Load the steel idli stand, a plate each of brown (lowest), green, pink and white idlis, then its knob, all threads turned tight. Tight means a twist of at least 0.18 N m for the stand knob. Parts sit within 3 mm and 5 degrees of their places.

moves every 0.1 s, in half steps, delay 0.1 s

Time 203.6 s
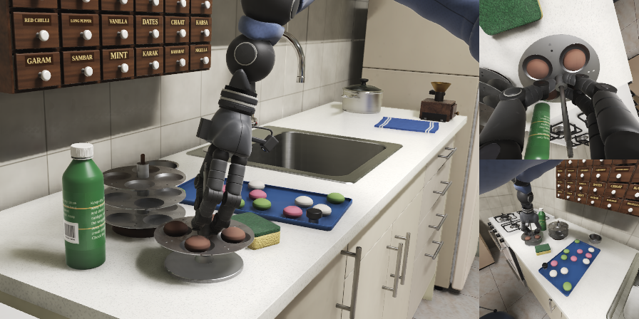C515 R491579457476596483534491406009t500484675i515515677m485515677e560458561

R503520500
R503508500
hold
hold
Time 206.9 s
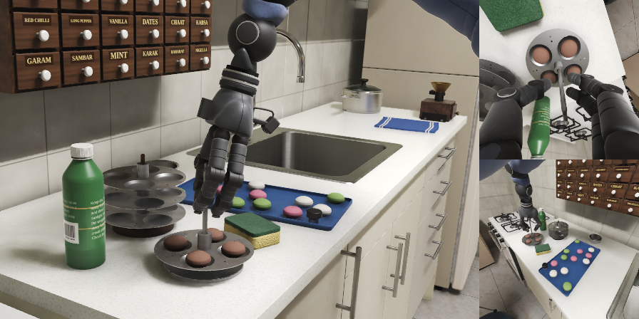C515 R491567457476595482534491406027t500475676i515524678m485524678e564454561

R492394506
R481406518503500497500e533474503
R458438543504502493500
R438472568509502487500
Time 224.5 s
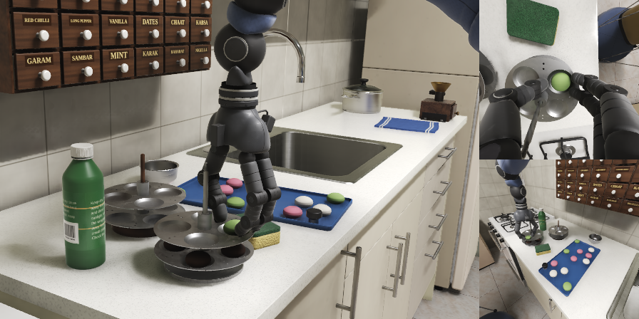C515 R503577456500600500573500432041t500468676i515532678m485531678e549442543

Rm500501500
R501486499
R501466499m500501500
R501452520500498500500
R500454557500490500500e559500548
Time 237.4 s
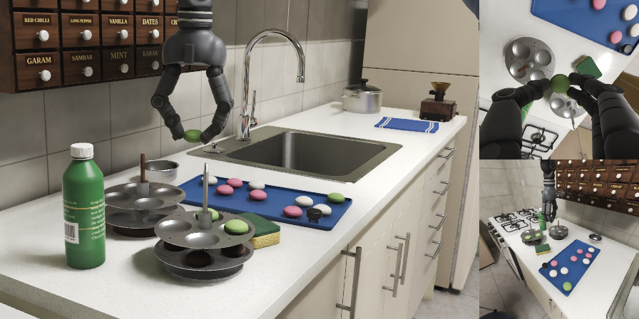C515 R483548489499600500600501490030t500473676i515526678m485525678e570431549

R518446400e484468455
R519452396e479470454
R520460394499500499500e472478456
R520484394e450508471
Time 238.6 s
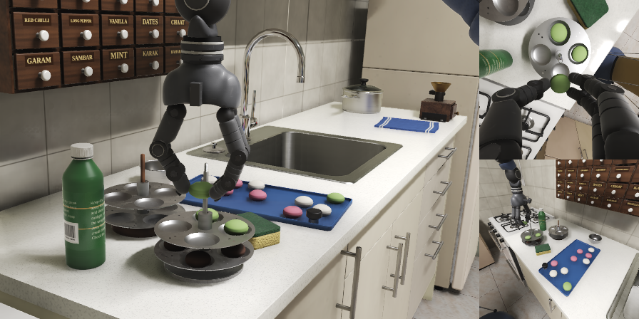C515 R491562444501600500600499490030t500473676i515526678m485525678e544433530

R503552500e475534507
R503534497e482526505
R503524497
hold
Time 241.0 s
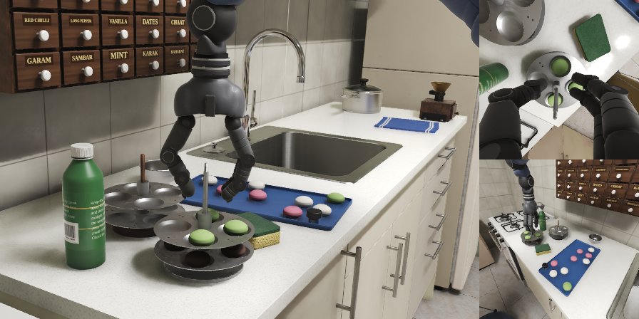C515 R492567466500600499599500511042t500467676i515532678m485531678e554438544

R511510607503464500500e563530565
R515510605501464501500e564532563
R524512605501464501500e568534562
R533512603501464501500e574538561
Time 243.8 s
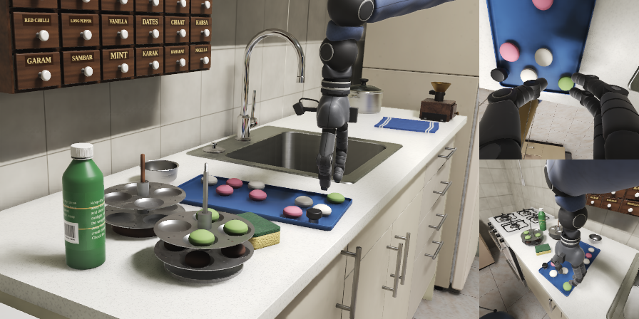C515 R552581537499600500530500595043t500467676i515532678m485532678e645467583

R529514510e521452476
Re514476488
hold
hold
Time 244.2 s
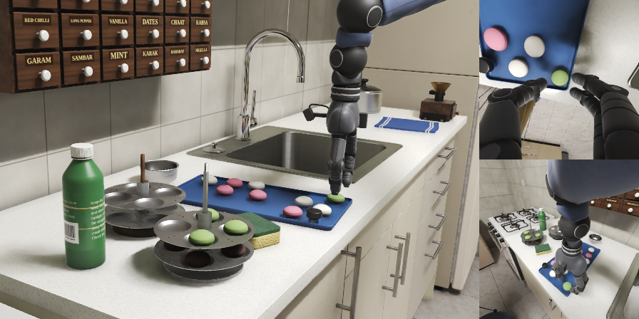C515 R557584539500600500529500596043t500467676i515532678m485532678e649458579

hold
hold
hold
R500496497
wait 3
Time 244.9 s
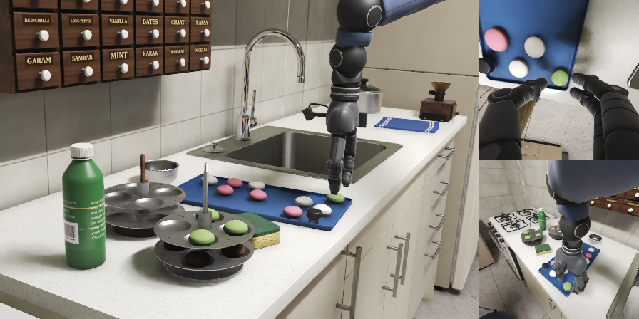C515 R557584539500600500529500596043t500467676i515532678m485532678e649458579

R498508490
R496518486
R497522489
R500518492
R496508483
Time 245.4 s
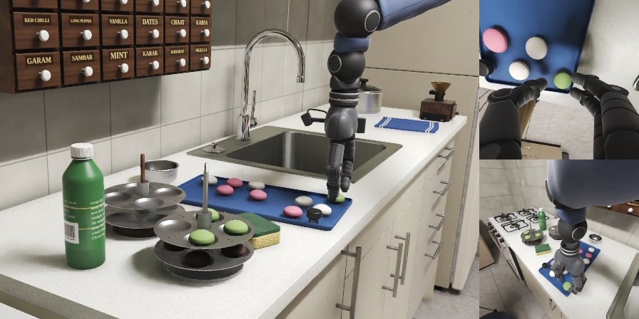C515 R556587537500600500529500596043t500467676i515532678m485532678e647461580

R494500473
R493498466
R494498468e475498501
R496498478e481472491
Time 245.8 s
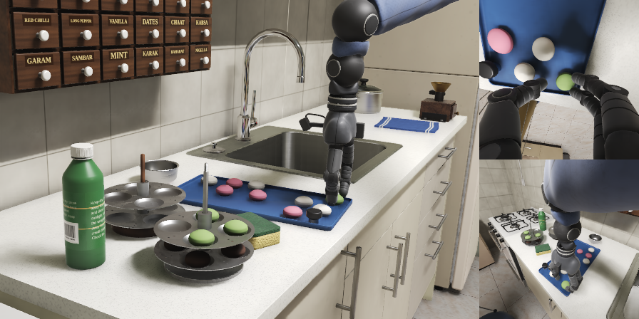C515 R555589533499600500529500596043t500467676i515532678m485532678e643465582

R500498492e491468486
R505502507e511480491
R508506515
R505508513
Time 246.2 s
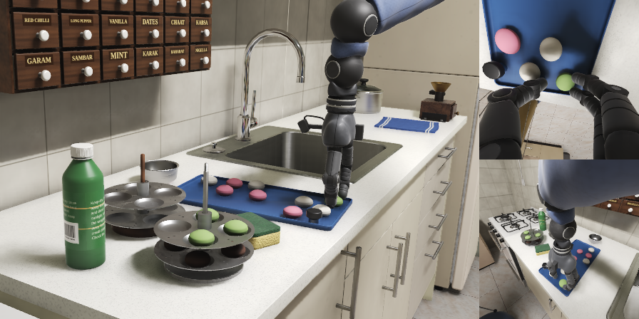C515 R554589531500600500529500596043t500467676i515532678m485532678e640460581

R503510503
R500508497i500499500
hold
R501500496
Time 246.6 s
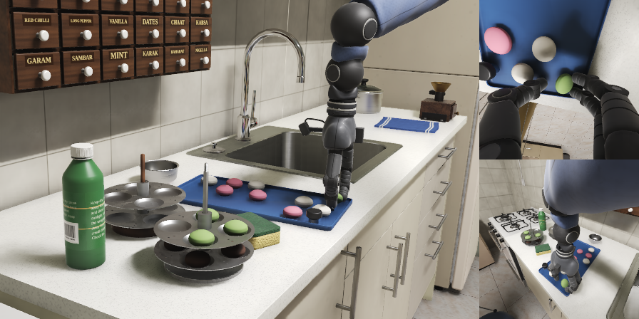C515 R555591533500600500529500596043t500467676i515532678m485532678e641460581

hold
Rt500504500i500500501m500501500
Rt500512500i500501500
Rt500512500
Rt500499500i500497500m500498500
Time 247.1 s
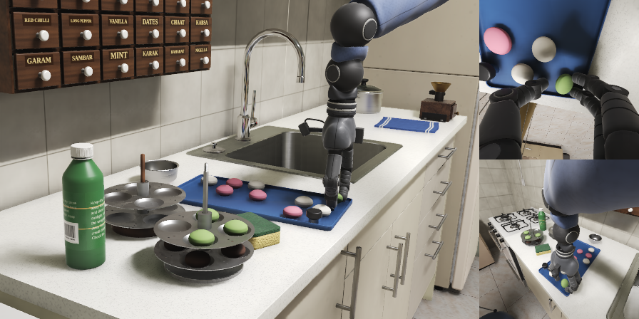C515 R555591533500600500529500596039t500471677i515533678m485532678e641460581

Rt500497498i500495499m500496499
Rt500499498i500493499m500494499
Rm500495499
Rt500504499i500495499m500495499
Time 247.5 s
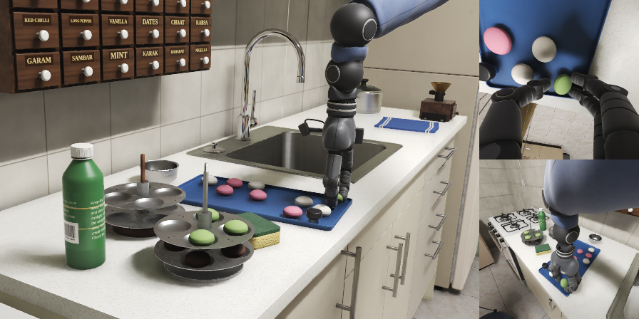C515 R555592533500600500529500596033t500474675i515529677m485529677e641460581

Ri500496500m500496500
Rt500503500i500496500m500496500
R503494497t500503500
R501474496t500504500i500496500m500496500
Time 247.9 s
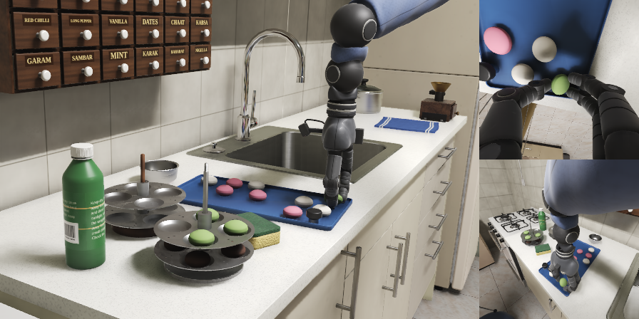C515 R555592533500600500529500596026t500476675i515525677m485525677e641461581

R495454493t500505499i500496499
R475442477i500495499m500495499
R453444460t500505499e455492499
R444458455i500494499m500495499e437510507
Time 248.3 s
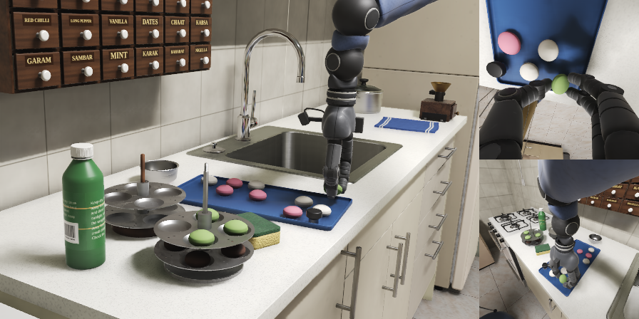C515 R553584531499600500529500596025t500477675i515525678m485525678e641457579

R447474457e435512506
R453482463500502500500t500505499m500494499e439492496
R453480463t500506498i500494498e438444471
R447480454499502501500e431426457
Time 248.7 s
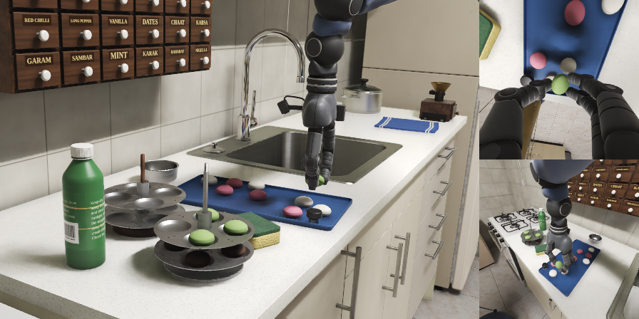C515 R542578523500600500529500596024t500477676i515524678m485524678e626455579

R440482451499502501500e426440460
R434482448
R424482444499502501500
R418482436
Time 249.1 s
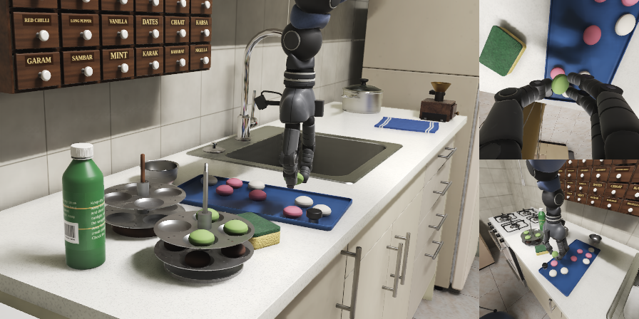C515 R529575513500600501530499595024t500478675i515524678m485524678e608440569

R414482431499502501500
R414480428
R414480428499502501500
R417480428499504501500e416500459
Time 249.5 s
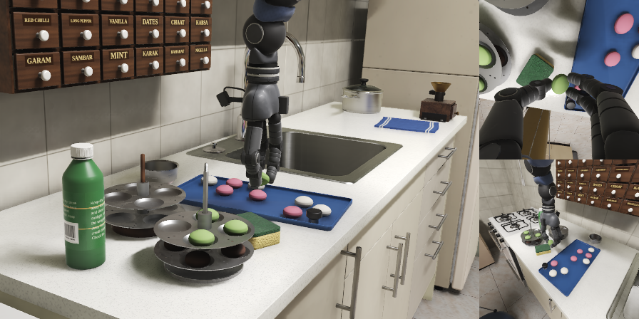C515 R511572500501600501531499595024t500478675i515524678m485524678e586430556

R420482425e418528480
R425482422e419540486
R431482416500502503500e417538479
R439482407e417540476
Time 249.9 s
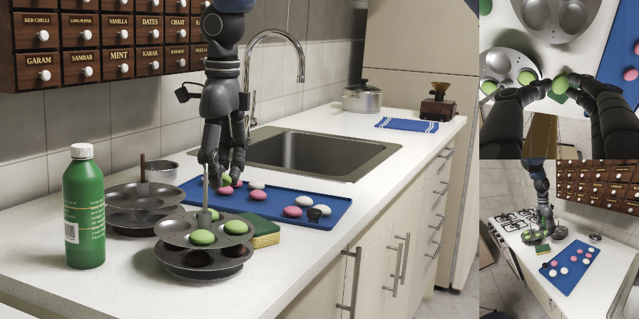C515 R494569484501600500533499594024t500478675i515524678m485524678e567432548

R450484401499502501500e420526463
R460494401499502501500e426522457
R469514410499502501500e425538464
R480534433e437544478
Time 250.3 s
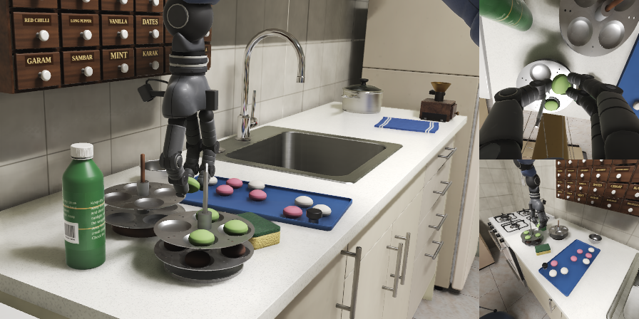C515 R482566465501600500534499594024t500478675i515524678m485524678e550436539

R488542465e458536489
R497538489e479526500
R504528498e489522506
R504514498e493516507
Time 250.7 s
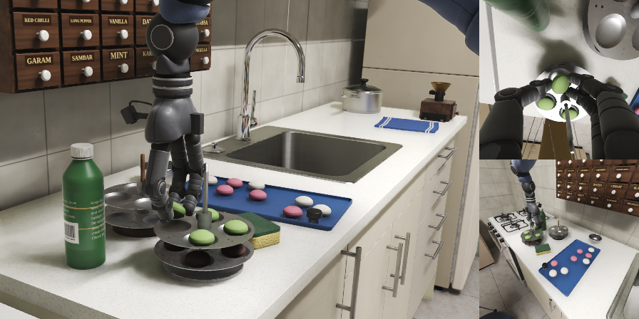C515 R479574456501600500535500594024t500478675i515524678m485524678e540443535

R503506497
hold
hold
hold
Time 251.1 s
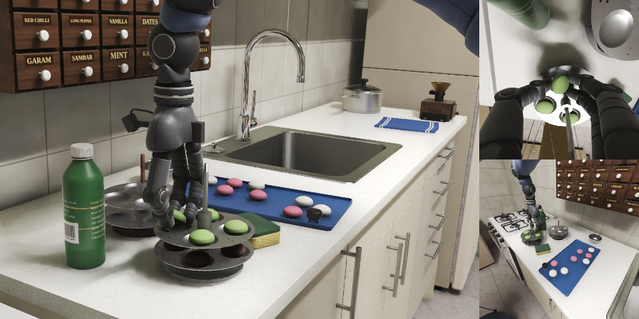C515 R479577456500600500535500594024t500478675i515524678m485524678e539444535

hold
Rt500506499m500493498
R503500500
hold
hold
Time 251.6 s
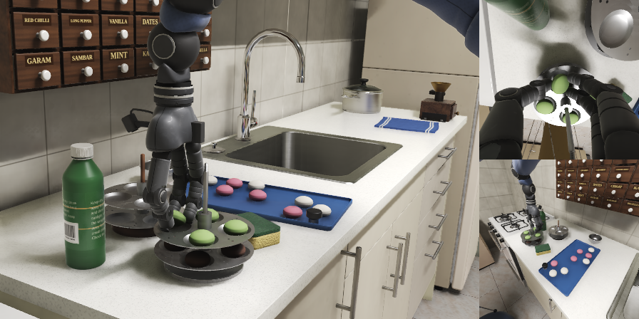C515 R479577456500600500535500594024t500477676i515524678m485523678e539445535

hold
Rt500504499i500497499m500497499
Rt500501500i500499500m500499500
Rt500499500i500501500m500501500
Rt500497500i500503500m500503500
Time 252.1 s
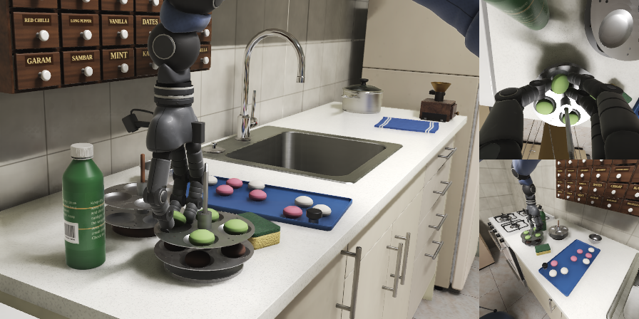C515 R479577456500600500535500594025t500476676i515524678m485524678e539445535

Rt500496500i500504500m500504500
Rt500492500i500507500m500508500
Rt500491500m500509500
Rt500492500i500506500m500508500
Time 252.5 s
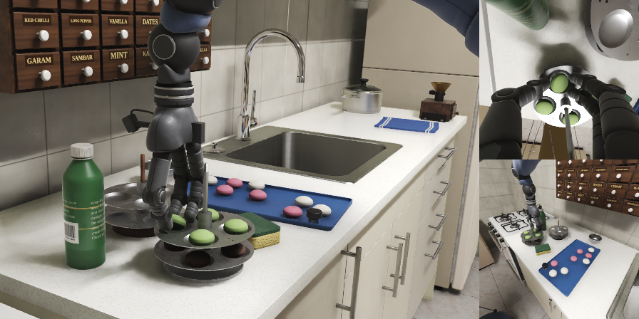C515 R479577456500600500535500594036t500470676i515529678m485529678e539445535

Rt500494500m500506501
Ri500504500m500502501
R501488499t500499500i500499500
R501466499t500505499i500496499m500498499
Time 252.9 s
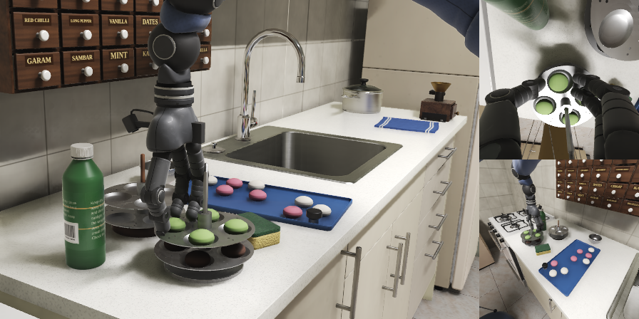C515 R479577456500600500535500594048t500463676i515534678m485534678e539445535

R496444507500496500500t500509499i500493499m500495499
R486428528500486500500t500509499i500494499m500494499e536474514
R477426546500476500500t500499501i500500501m500500501e539476519
R472432555500468500500i500503501e536478517
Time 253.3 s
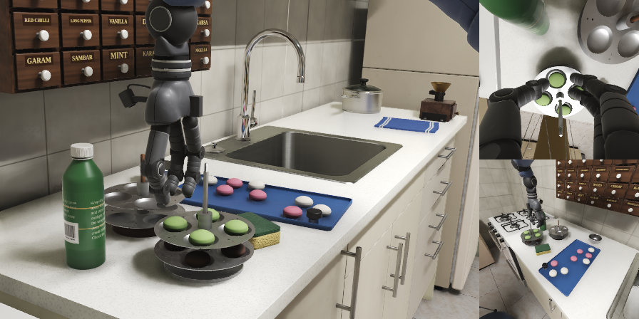C515 R477565460500600499529501596035t500472675i515528677m485530677e544440536

R470442557500464500500e530480511
R469450558501462501500i500502500e527484509
R468456562501462501500e523486507
R466468567503462500500e517490505
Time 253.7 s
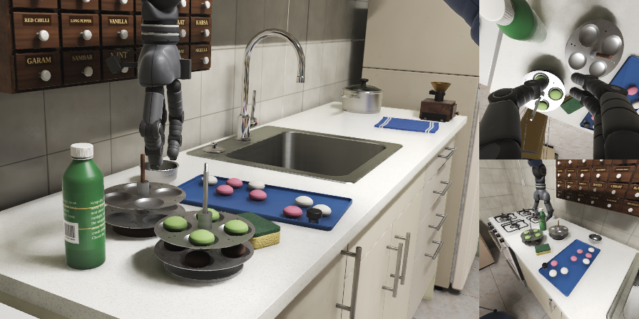C515 R470554473500600499503501600042t500467677i515531678m485532678e552435539

R464480570501464501500e510498507
R463494574500466500500e505504507
R465506571500472500500e497510506
R473520554501482501500e490516508
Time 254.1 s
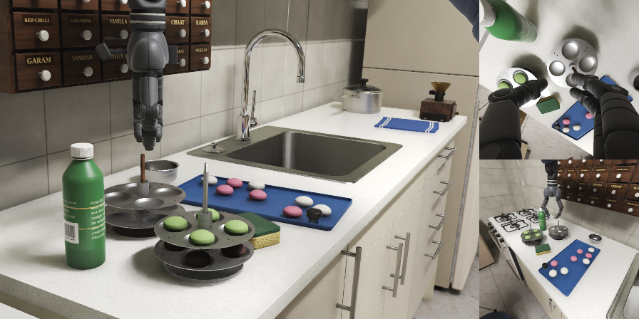C515 R462551489501600498477502597042t500467677i515531678m485532678e555434541

R486522530e489516506
R496512510e492512503
hold
R503496497
